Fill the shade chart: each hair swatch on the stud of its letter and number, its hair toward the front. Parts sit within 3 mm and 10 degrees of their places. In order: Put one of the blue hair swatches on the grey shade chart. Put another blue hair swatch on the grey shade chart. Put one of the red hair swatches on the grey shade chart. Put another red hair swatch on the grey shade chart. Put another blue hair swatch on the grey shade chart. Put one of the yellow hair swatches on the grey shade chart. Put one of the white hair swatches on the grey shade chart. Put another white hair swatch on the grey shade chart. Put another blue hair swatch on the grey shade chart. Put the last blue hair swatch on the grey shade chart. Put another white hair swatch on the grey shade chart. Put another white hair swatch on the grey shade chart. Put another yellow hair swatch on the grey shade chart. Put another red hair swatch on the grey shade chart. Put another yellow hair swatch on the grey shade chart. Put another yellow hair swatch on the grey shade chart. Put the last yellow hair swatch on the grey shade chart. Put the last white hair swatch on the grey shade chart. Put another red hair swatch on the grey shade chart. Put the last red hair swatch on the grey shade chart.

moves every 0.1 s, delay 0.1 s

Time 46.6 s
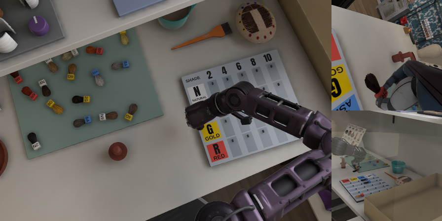C577 R519761307480594529417500444008t513524604i513552605m505538552r492535547l482535543e590693274

R551500471500516500500
R548504473500514500500
R544509476499511499500
R532514482499507500500
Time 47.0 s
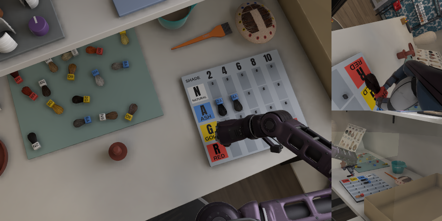C577 R540762296486594533407500462008t513524604i513552605m505538552r492535547l482535543e599688248

R518519490
R508518496500501499500
R502510499
R499503500
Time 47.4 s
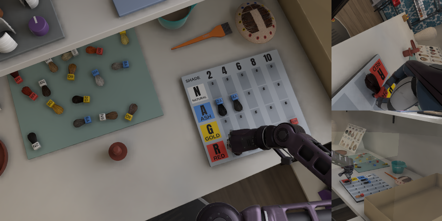C577 R548769292488594533406500467008t513524604i513552605m505538552r492535547l482535543e600689240

hold
hold
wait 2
R498499501
hold
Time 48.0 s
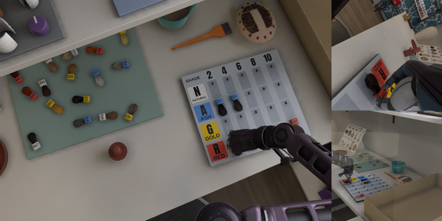C577 R548769292488594533406500467008t513524604i513552605m505538552r492535547l482535543e600689241

R498500501
hold
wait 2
R499501501499501500500
R500503501497502500500
